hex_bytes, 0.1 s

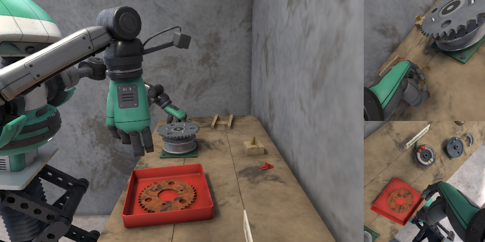R -91 190 485, -6 76 64, 6 65 -76, 39, tips 16 19 124, 24 74 125, 6 73 125, -10 40 66, -22 39 60. L -46 427 1090, 0 100 0, -93 0 38, 2, tips 17 -34 106, 18 -58 108, 6 -44 64, -10 -41 57, -22 -41 52. Base. Camera 1249, -2 32 95, 100 7 0

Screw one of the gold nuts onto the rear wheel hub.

80080080080080080098180080080080080080080080080080080080080080080080480274B7FF8006B9FFF800800800800800800800800800800800800800800800800800800
